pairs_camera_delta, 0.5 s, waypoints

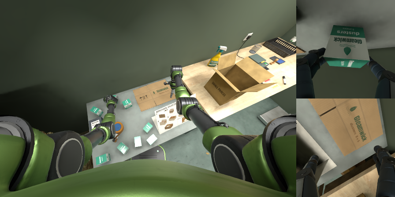R 222 -90 975, 0 31 95, 0 -95 31, 126, tips 0 -75 146, 12 74 147, -12 74 147. L -393 -4 1086, -4 -10 99, -100 5 -3, 90, tips 0 54 146, 12 -53 147, -12 -53 147. Base. Head 0 60. Camera 1025, 0 -50 -87

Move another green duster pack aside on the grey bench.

R: position x=+0 y=+0 z=+0 rotation rx=-0.3 ry=+0.0 rz=+0.0 | L: position x=+1 y=+3 z=+4 rotation rx=-0.4 ry=+0.0 rz=+0.0 grip=-10 thumb thumb_x=+0 thumb_y=-2 thumb_z=+0 index index_x=+0 index_y=+8 index_z=+0 middle middle_x=+0 middle_y=+7 middle_z=+0 | base forward=+0 left=+0 turn_left=+0.0
